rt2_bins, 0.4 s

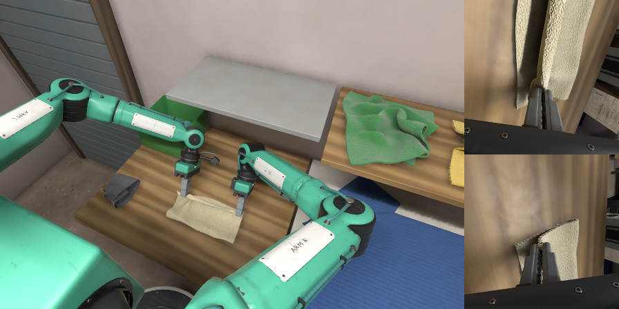R 501 -178 36, -60 -5 -80, -80 -6 60, 4. L 488 33 40, -60 -5 -80, -79 -5 61, 3. Base. Camera 119 -328 808, 60 27 -75, 41 -91 -1

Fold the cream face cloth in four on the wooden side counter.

0 114 128 146 130 109 131 255 113 127 148 130 108 131 253 128 128 128
